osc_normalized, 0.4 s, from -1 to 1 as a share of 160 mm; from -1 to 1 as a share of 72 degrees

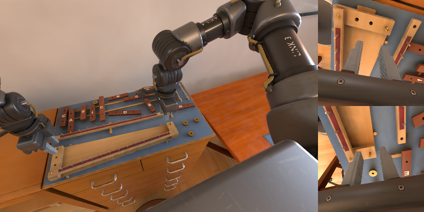R 436 -185 1056, 0 2 -100, 100 -6 0, 29. L 463 238 1052, 0 1 -100, 100 -6 0, 29. Base. Camera 118 -29 1523, 60 -25 -76, -39 -92 0

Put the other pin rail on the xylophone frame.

[0.360, -0.022, -0.142, 0.007, -0.002, -0.022, 0.47, 0.423, 0.029, -0.034, 0.011, -0.003, -0.014, 0.48, 0.000, 0.000, 0.000]
